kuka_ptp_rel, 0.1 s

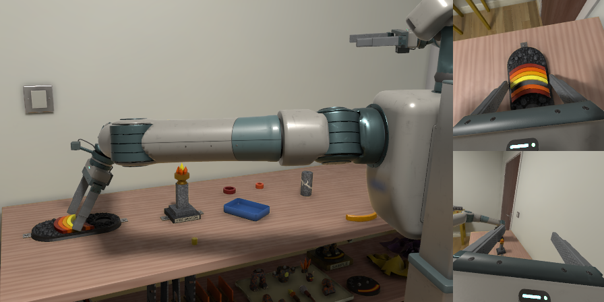R joints 84 40 -42 116 -81 45 1, 557 -9 543, 26 96 -7, 96 -26 8, 128. L joints 68 84 -78 76 -117 85 103, 433 857 34, -14 44 -89, 96 29 0, 113. Torso joints 633. Base. Camera -807 608 552, 96 -15 -25, -15 -99 2

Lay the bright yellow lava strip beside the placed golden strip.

L: PTP_REL {A1 0.01, A2 0.03, A3 0.01, A4 0.08, A5 -0.02, A6 0.04, A7 0.04}
L: GRIP(117.3)
